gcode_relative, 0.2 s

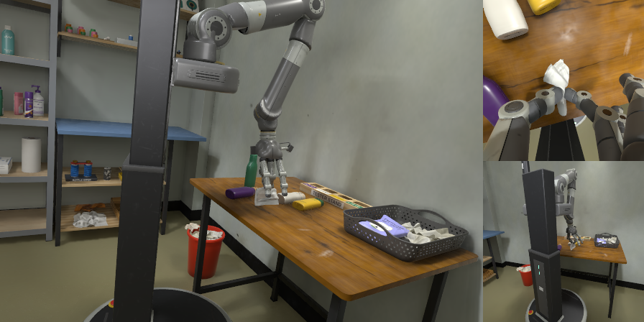R 344 29 852, 14 -7 -99, 2 -100 8, 0, tips 0 -13 175, 30 95 176, 0 9 178, -30 95 176. Base. Camera -46 -1096 1162, 23 95 -19, 97 -21 13

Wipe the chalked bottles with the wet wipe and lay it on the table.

G91 G1 X-11.0 Y32.1 Z13.4 A-2.5 B2.1 C3.2 S0.0
